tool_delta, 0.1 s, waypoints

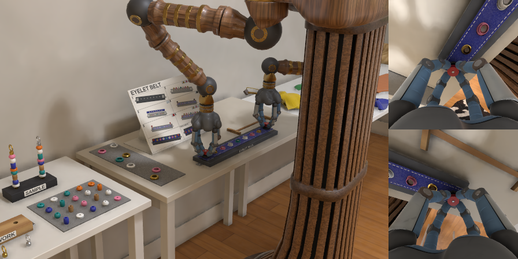R 359 888 2281, 0 100 -1, 91 0 41, 25, tips 0 -22 178, 22 0 178, 1 22 179, -22 1 179. L 58 889 1955, 0 100 0, 81 0 59, 24, tips 0 21 179, 22 0 178, 1 -22 179, -22 -1 179. Base. Camera 942, 0 38 93, 100 -1 0

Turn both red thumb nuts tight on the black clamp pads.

R500500500500500500499t500499500i501500500m500501500r499500500 L500500500500500500487t500501500i501500500m500499500r499500500 B500500500
